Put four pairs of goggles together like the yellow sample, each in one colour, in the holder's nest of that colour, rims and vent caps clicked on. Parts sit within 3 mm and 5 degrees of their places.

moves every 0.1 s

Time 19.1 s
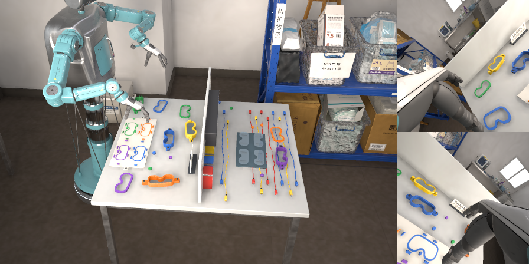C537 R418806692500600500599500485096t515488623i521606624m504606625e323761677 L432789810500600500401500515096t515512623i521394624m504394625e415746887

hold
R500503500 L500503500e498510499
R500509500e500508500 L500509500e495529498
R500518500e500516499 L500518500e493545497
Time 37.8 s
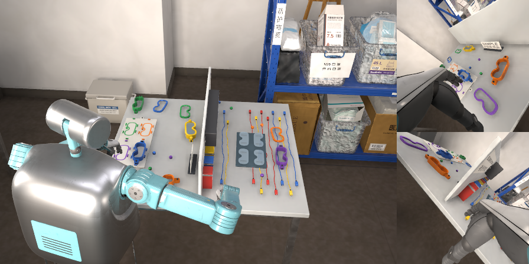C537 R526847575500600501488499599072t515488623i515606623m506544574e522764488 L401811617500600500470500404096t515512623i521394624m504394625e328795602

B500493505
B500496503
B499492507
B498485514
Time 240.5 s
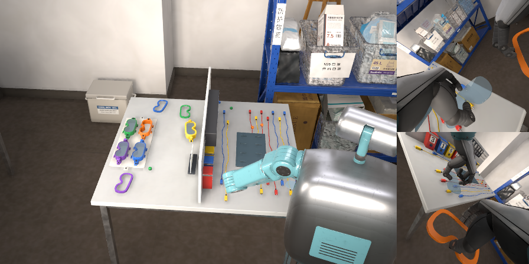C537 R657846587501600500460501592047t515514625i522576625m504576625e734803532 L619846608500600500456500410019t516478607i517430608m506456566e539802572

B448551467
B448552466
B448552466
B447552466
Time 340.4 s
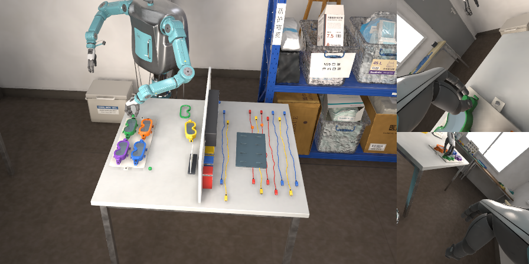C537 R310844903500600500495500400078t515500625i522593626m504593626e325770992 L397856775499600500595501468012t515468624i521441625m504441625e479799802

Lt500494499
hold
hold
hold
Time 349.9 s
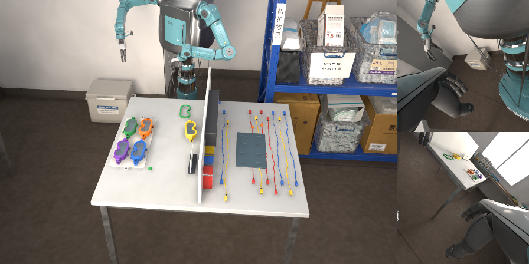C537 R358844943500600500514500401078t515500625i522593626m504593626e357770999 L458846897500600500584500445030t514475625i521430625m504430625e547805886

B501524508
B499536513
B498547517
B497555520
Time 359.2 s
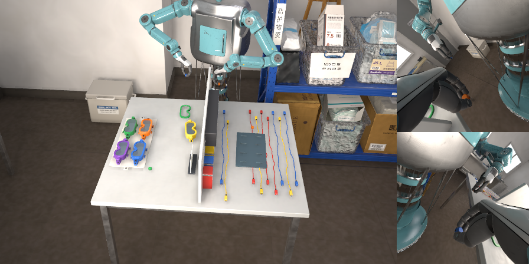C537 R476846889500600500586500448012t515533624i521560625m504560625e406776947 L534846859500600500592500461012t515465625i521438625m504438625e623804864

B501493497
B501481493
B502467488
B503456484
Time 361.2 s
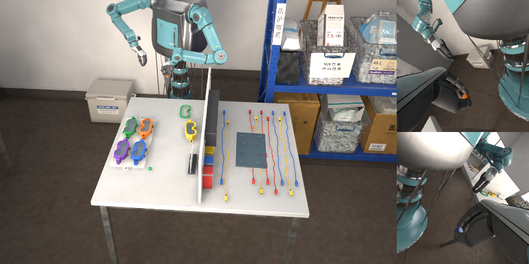C537 R391846925500600500572500431012t515533624i521560625m504560625e338776997 L440846884500600500581500442012t515465625i521438625m504438625e533804869

B543457475
B541459476
B536464478
B529471482
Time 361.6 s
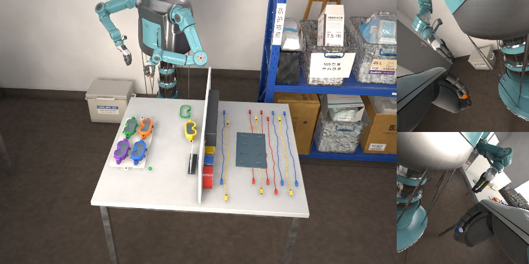C537 R364846928500600500567500426012t515533624i521560625m504560625e316776999 L411846883501600500577500436012t515465625i521438625m504438625e501804862

B520479488
B511489494
B506499497
B513509495
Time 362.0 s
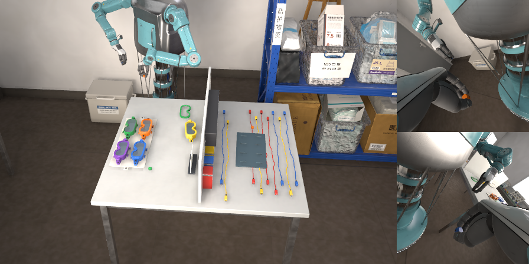C537 R358846929500600499565500424012t515533624i521560625m504560625e309776999 L403846883500600500576500435012t515465625i521438625m504438625e490804860

B527517490
B539522486
B545525483
B545524484
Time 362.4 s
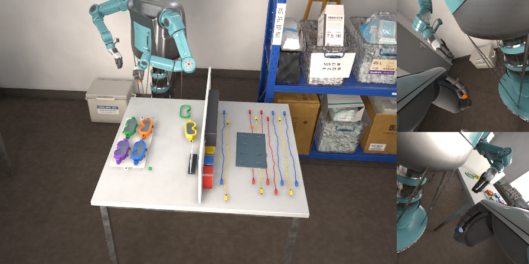C537 R352846913500600500562500422012t515533624i521560625m504560625e307776994 L395846865500600500573500432012t515465625i521438625m504438625e483804841

B538521486
B526514490
B512506495
hold
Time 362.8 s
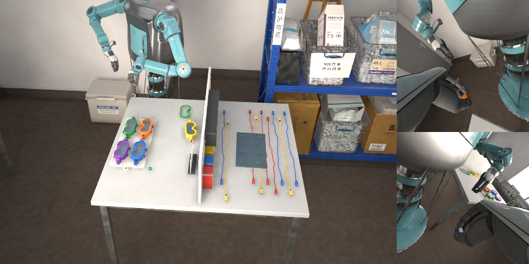C537 R348846904500600500560500420012t515533624i521560625m504560625e304776984 L390847854500600501571500430012t515465625i521438625m504438625e475804826

hold
hold
hold
hold
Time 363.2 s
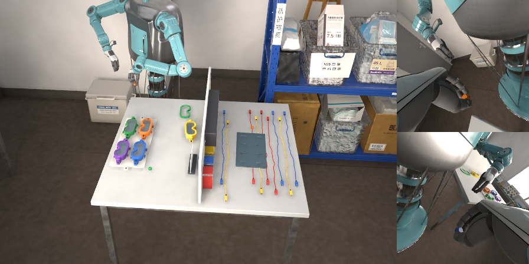C537 R348846904500600500560500420012t515533624i521560625m504560625e305776985 L390846855500600500571500430012t515465625i521438625m504438625e475804827

hold
L504500490500498500500
L508501478500496500500
L513502465500494500500
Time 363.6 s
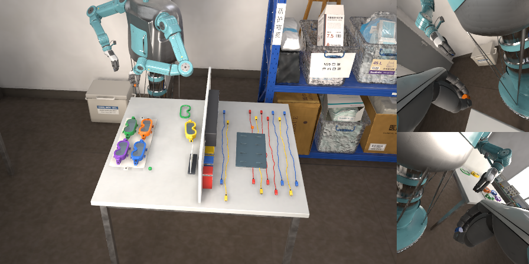C537 R348846905500600500560500420012t515533624i521560625m504560625e305776985 L392847850500600500574500433012t515465625i521438625m504438625e478802825

Rt499504500i500498500m501497499 L517503457500493500500
L519503450500492500500
L520503447500491500500
L520503445500491500500
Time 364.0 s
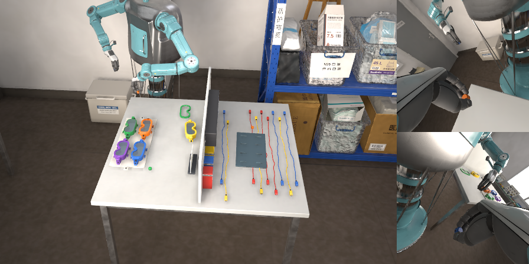C537 R348846904500600500560500420012t515532625i521560626m504560625e305776985 L400848829500600501581500442012t515465625i521438625m504438625e487791820

L520503445500491500500e514480495
L520503446500491500500
L521503446500491500500
L521503446500491499500
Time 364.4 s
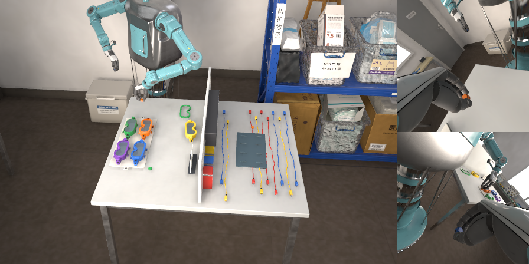C537 R348846905500600500560500420012t515532625i521560626m504560625e305775985 L409849806500600501588501453012t515465625i521438625m504438625e492784818

L520503446500491499500
L520502446499491500500
Rt500505498m500498499 L520503446499491500500
L519505451500491499500
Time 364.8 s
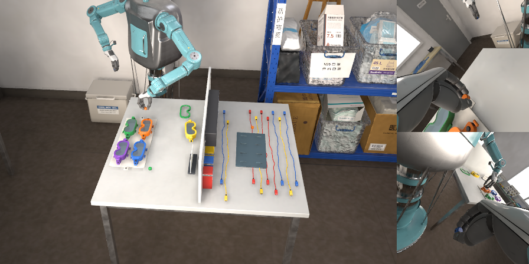C537 R348846905500600500560500420012t515533624i521560626m504560625e305775985 L417850784500600501594501465012t515465625i521438625m504438625e490783816

L516508457500492499500
L511512471
L506514484499497500500
L502511494
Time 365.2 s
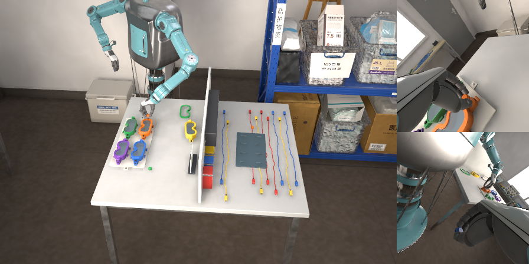C537 R348846904500600500560500420012t515533624i521560626m504560625e305776985 L421855773500600502596501471012t515465625i521438625m504438625e485786815

L500506498
Lt499492497
L500501500
hold
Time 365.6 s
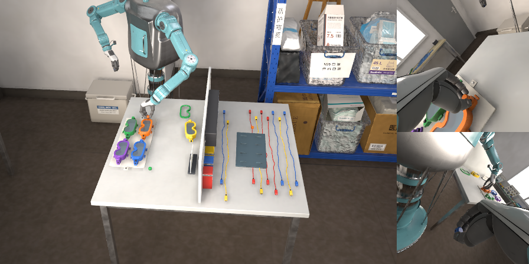C537 R348846905500600500560500420012t515533624i521560626m504560625e305775985 L421856773500600501596500471012t514465624i521438625m504438625e485787815

Rt501504499
hold
hold
hold
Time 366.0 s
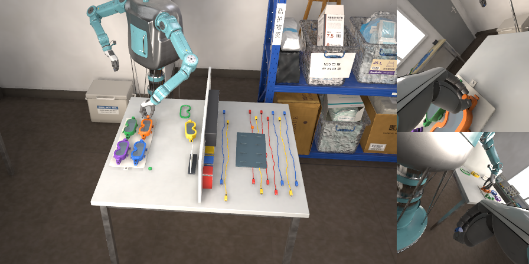C537 R348846905500600500560500420012t516533624i521560626m504560625e305775985 L421856773500600501596500471012t514465624i521438625m504438625e485787815

L500502499500501500500
L500504499501502500500
L500506499
L500506500
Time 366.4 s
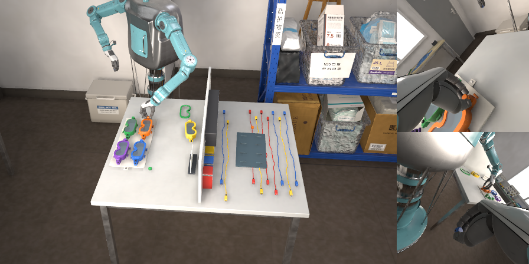C537 R348846904500600500560500420012t516533624i521560626m504560625e305776985 L421858772500600502595501470012t514465624i521438625m504438625e483788815

L500505500
L500504500t501493498
L500503500
hold
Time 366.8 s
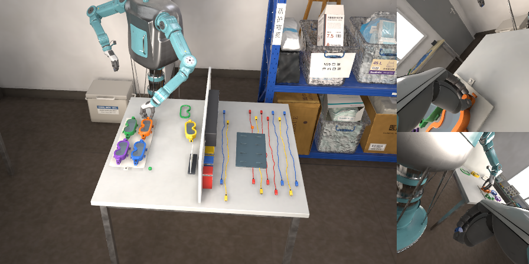C537 R348846904500600500560500420012t516533624i521560626m504560625e305776985 L421859772500600502595501470012t515465624i521438625m504438625e482789815

hold
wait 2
Lt500496499i500503499m500502500
Lt499500500i500501500m500501500
Lt500501500i500499500m500499500
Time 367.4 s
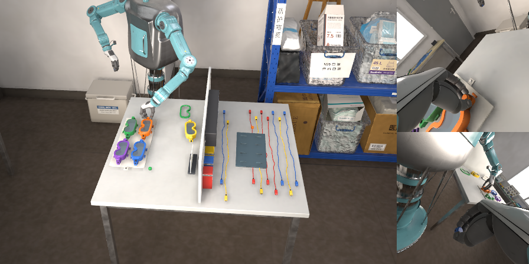C537 R348846905500600500560500420012t516533624i521560626m504560625e305775985 L421859772500600502595501470013t515466625i521438625m504438626e482789815

Lt500501500i500498500m500498500
Lt500502500i500497500m500497500
Lt500503500i500497500m500497500
Lt500504500
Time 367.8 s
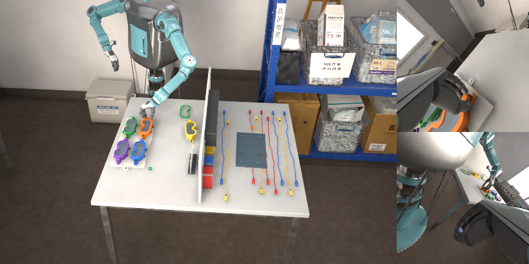C537 R348846905500600500560500420012t516533624i521560626m504560625e305776985 L421859772500600502595501470019t514469625i521435625m504434626e482789815

Li500501500m500500499
Li500501500
Lt501501500m500501500
hold
L500499500
L500497500t500505500i500495500m500496500
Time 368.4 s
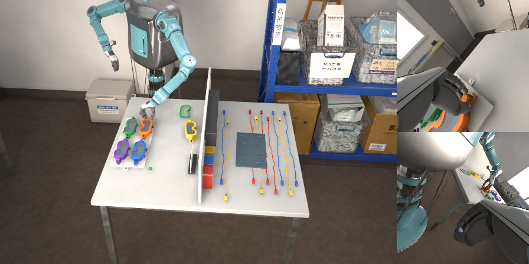C537 R348846905500600500560500420012t516533624i521560626m504560625e305776985 L421859772500600502595501470021t515472625i521435625m504435625e482789815

L500494500
L496492501499500499500
L490492502498500497500t500501500
L484494502498500496500
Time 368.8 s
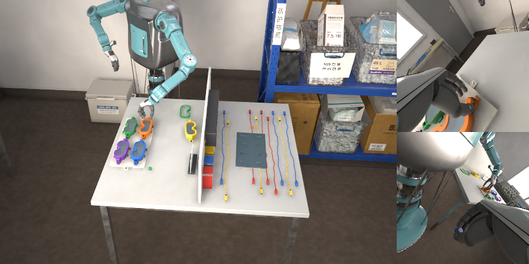C537 R348846905500600500560500420012t516533624i521560626m504560625e305775985 L419856773503600500595497470030t515476625i521431625m504431625e483788815

L481497502498500496500
L484501502498500496500
L491505501
L498507500
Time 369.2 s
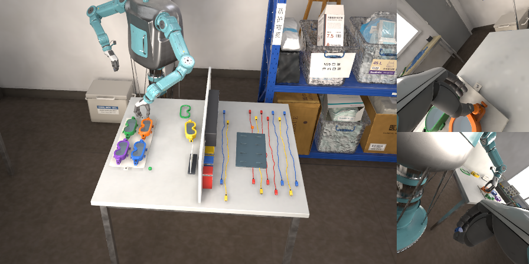C537 R348846905500600500560500420012t516533624i521560626m504560625e305776985 L414857773507600498595493470030t515476625i521430625m504431625e479789813

L500508500
L501509501
L501512501
L501514500
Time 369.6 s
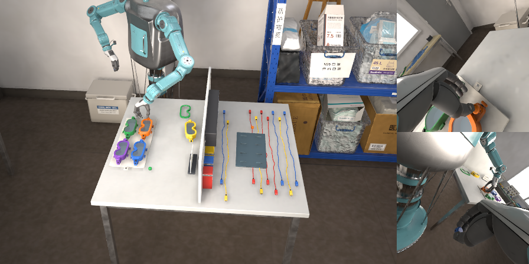C537 R348846905500600500560500420012t516533624i521560626m504560625e305775985 L413857773508600497595492470031t517477624i521430625m504431625e478789813

L502517501
L502518501
Lt497498500
L503514502
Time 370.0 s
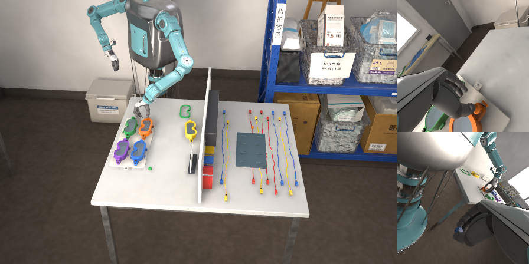C537 R348846905500600499560500420012t516533624i521560626m504560625e305776985 L413857773509600497595491470031t517477624i521430625m504431625e478789813

L503506502t496497500
L502498502t496497500
L501490501
L500487500
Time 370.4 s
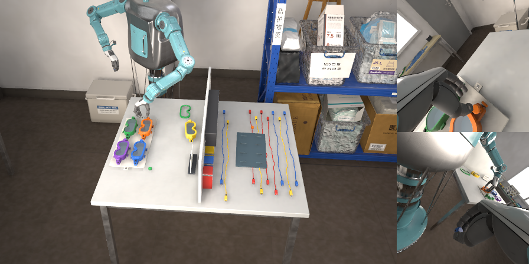C537 R348846904500600500560500420012t516533624i521560626m504560625e305776985 L414855773508600498595492470028t513474624i521430625m504431625e479788813

Lt501501500
hold
hold
Lt501501500
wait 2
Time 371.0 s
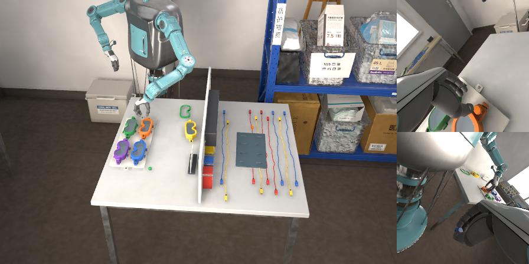C537 R348846905500600500560500420012t516533624i521560626m504560625e305775985 L414854773507600498595493470030t515476624i521430625m504431625e480787813

L499496508500497501500
L497491518500493503500
L496486527500490504500
L495485530501489504500
